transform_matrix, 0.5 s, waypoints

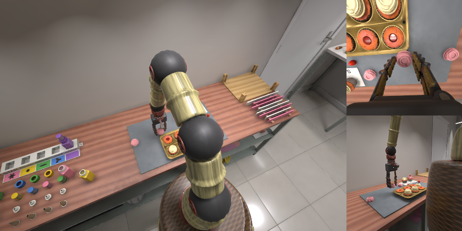R 545 -139 92, 1 0 -100, 28 96 0, 52. Camera 37 144 1044, 47 -37 -80, -61 -79 0
matrix: -0.959 0.284 0.010 0.545 0.284 0.959 0.000 -0.139 -0.010 0.003 -1.000 0.092; gripper: 0.052

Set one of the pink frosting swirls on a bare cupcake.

matrix: -0.982 0.187 0.002 0.475 0.187 0.982 0.003 -0.153 -0.001 0.003 -1.000 0.087
